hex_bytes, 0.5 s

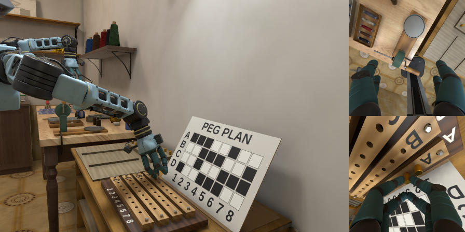R -36 314 775, 43 90 -10, 22 0 97, 7, tips 19 -11 130, 19 12 130, -19 6 129, -19 -5 129. L -572 43 1338, 0 100 0, 84 0 -55, 112, tips 19 66 131, 19 -66 131, -19 -66 131, -19 66 131. Base. Camera 383, 1 15 99, 100 -4 0

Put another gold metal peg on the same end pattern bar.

81780282F800800800E4D80174283F80090F8688008C285480073E853800800800800800800000800800800800800800800800800800800800800800800
